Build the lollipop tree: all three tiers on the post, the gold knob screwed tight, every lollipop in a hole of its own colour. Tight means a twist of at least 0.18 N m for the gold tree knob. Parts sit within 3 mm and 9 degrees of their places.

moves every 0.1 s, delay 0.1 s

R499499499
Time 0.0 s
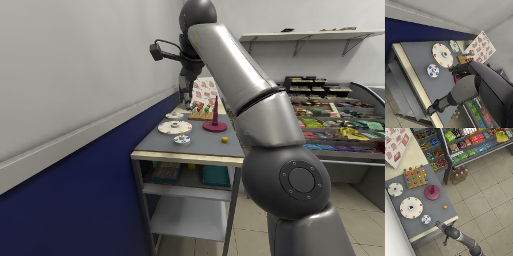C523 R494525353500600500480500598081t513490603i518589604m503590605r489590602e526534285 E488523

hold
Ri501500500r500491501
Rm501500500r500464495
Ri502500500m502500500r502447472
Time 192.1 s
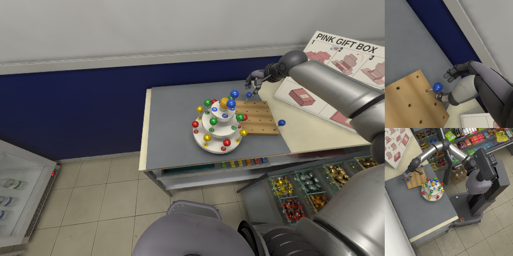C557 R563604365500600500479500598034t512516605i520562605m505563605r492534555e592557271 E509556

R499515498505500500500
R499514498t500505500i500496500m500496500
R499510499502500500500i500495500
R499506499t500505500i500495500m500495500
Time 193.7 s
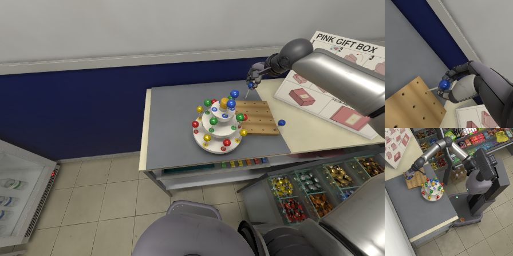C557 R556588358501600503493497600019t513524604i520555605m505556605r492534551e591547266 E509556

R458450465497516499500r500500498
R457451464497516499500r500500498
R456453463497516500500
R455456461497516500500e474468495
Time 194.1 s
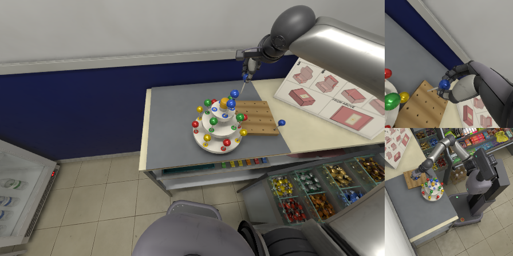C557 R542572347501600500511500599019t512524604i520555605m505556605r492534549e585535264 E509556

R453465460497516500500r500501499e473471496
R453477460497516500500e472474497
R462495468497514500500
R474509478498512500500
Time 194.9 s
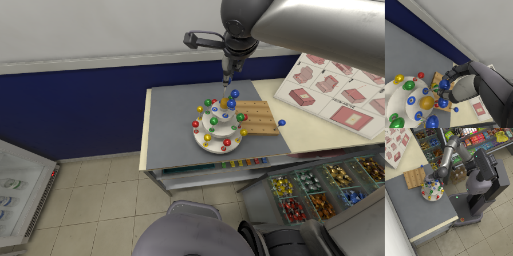C557 R523565330500600495536504593019t512524604i520555605m505556605r491536547e574525263 E509556

hold
R498502499501500500500
R498505499502500500500
R499507498
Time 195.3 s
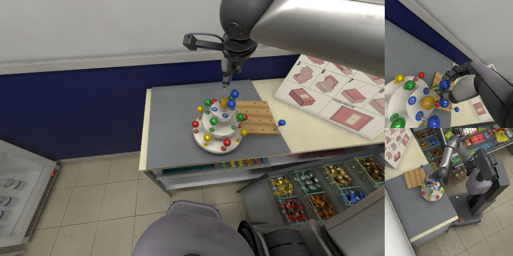C557 R523565330500600496536504593019t512524604i520555605m505556605r491536547e575525263 E509556

R499509499502500500500
R499510499
R499511499t501509498i499495499m500495499
R499509499t500503499i500498499m500498499
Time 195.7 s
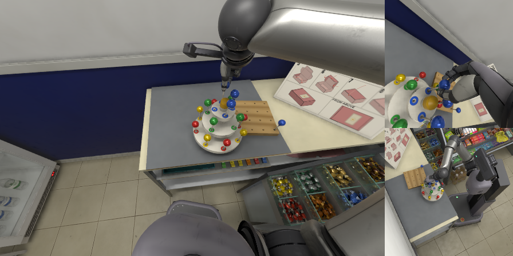C557 R523569330500600498536502593020t513524604i520555606m505556605r491536547e575526262 E509556

R499506499t500499500i500501500m500501500
Rt500498500i500502500m500502500
R499501500t500497500i500504500m500504500
Rt500496500i500504500m500504500
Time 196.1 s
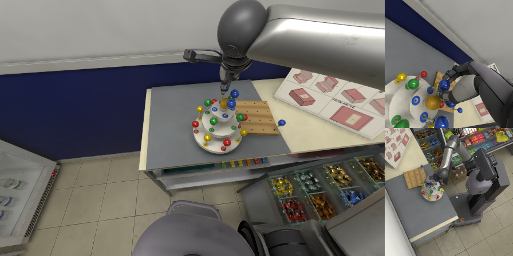C557 R523570330500600498536502593025t512521604i520558606m505558605r491536547e576526263 E509556

Rt500495500i500505500m500504500r500499504
Rr501498505
Rr501498506
R499494500r500499505
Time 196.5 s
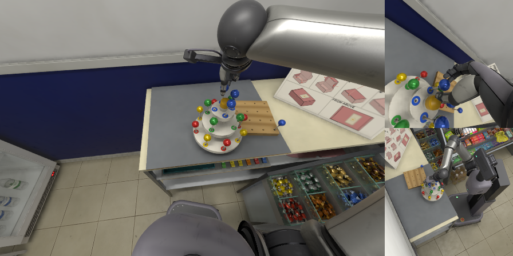C557 R523570330500600498536502593033t512516604i520562606m505562605r492534551e576526263 E509556

R499483500
R510477499500498500500r500500502e508501494
R530480497500495500500e524510486
R550491496500492500500e540521478
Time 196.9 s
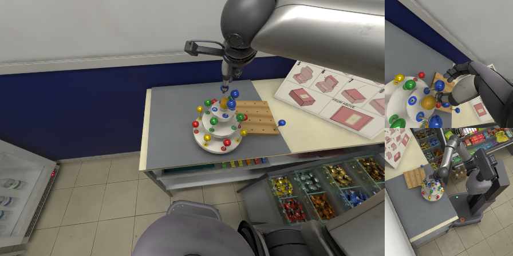C557 R529565330500600498533502594034t512516604i520562606m505562605r492533555e578526261 E509556

R563507496501491500500e547530473
R567521495501491500500e548537471
R565530495501492500500e546543470
R563537495500492500500
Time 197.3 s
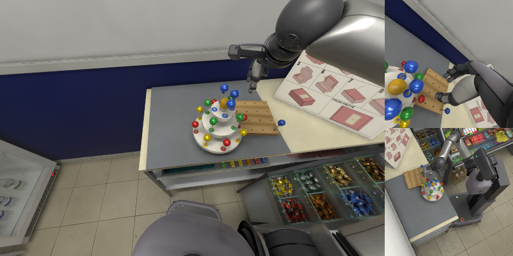C556 R547569328500600499525501597034t512516604i520562606m505562605r492533555e593537252 E509556

R560542495500492500500
R558545496500492499500
R556548496501492499500
R554550496501493499500
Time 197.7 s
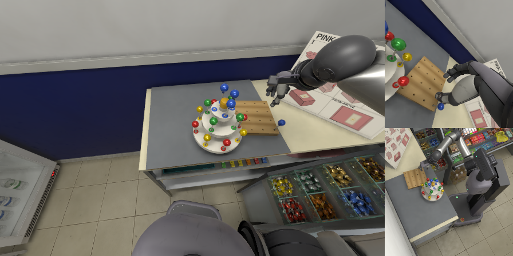C556 R567583327500600499516501599034t512516604i520562606m505562605r492533555e603552242 E509556

R552552496501493500500
R546548496500493500500
R536541497500494500500
R523529498
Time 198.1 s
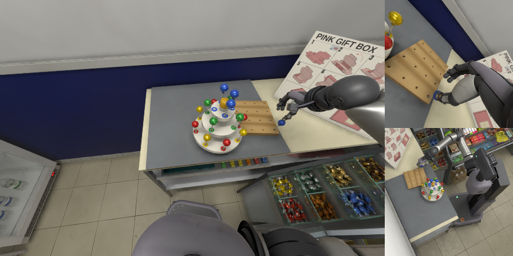C556 R582599326500600500508500600034t512516604i520562606m505562605r492533555e608565234 E509556

R511516498
R504507499
hold
hold
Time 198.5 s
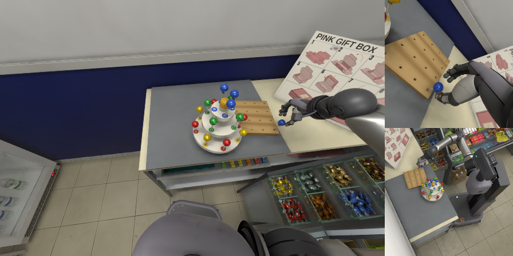C556 R585603326500600500507500600034t512516604i520562606m505562605r492533555e608568232 E509556

hold
R499506500504500498500
R499512500507499497500
R499515499
R499514499t500504500i500495500m500496500
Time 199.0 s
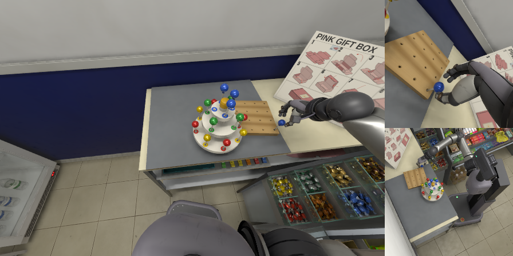C556 R586606326502600504506496600034t512516604i520562606m505562605r492533555e609571230 E509556

R499510499t500505500i500494500m500495500
R499506500t500505500i500494500m500495500
R499503500t500504500i500494500m500495500
Rt500504500i500494500m500495500
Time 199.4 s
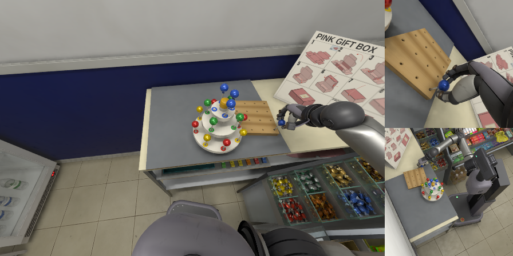C556 R586609326503600506506494600023t512521604i520556606m505556605r492533555e609572229 E509556

Rt500499500i499499500m500497500
R499499500t501505499i499497499m500498499
R499491499t501510497i499495498m500497498r500501498
R498479498t501514497i499493498m500495498r500500497
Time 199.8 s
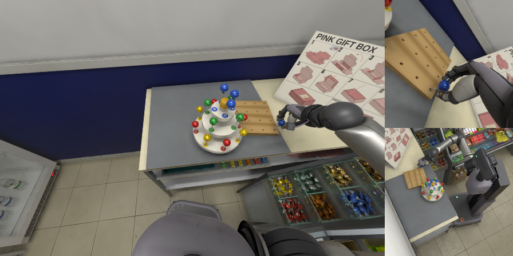C557 R586609326502600506506494600021t512522604i520554606m506555605r492534555e609572229 E509556

R493462498500499500500
R487448498500498499500t501513497i499493498m499494498r500500498
R477442498499496499500r500500498
R468440498499495499500r500500498
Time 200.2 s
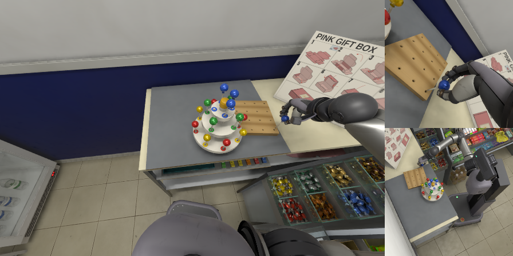C556 R583597325503600506505494600019t512523604i520554606m505555605r492534552e608567231 E509556

R460443497499495499500
R455446497499495499500r500500498e491466519
R452449497499495500500
R449451497499495500500
